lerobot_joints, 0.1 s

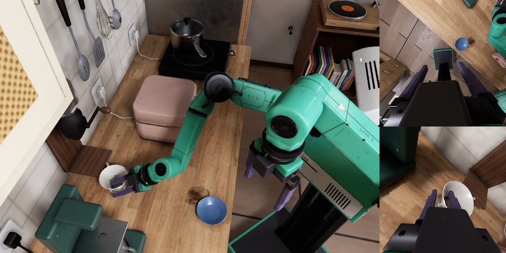R joints -62 135 18 93 31 -42 96, 633 -404 56, 67 -44 -59, -23 -89 40, 30. L joints 140 4 -87 63 135 -115 70, 390 -24 402, 0 0 -100, 0 -100 0, 80. Torso joints 787. Camera 684 138 949, -36 -54 -76, -84 55 0
{"right_j1.pos": -61.8, "right_j2.pos": 135.3, "right_j3.pos": 17.9, "right_j4.pos": 93.2, "right_j5.pos": 31.2, "right_j6.pos": -42.4, "right_j7.pos": 96.1, "right_grip.pos": 38, "left_j1.pos": 140.1, "left_j2.pos": 3.8, "left_j3.pos": -87.4, "left_j4.pos": 62.6, "left_j5.pos": 135.0, "left_j6.pos": -115.1, "left_j7.pos": 70.5, "left_grip.pos": 100, "t1.pos": 787.5}

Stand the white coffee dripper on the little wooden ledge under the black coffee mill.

{"right_j1.pos": -61.9, "right_j2.pos": 135.1, "right_j3.pos": 18.0, "right_j4.pos": 93.3, "right_j5.pos": 30.3, "right_j6.pos": -42.8, "right_j7.pos": 96.6, "right_grip.pos": 0, "left_j1.pos": 140.0, "left_j2.pos": 3.7, "left_j3.pos": -87.4, "left_j4.pos": 62.4, "left_j5.pos": 135.0, "left_j6.pos": -115.2, "left_j7.pos": 70.4, "left_grip.pos": 100, "t1.pos": 787.5}
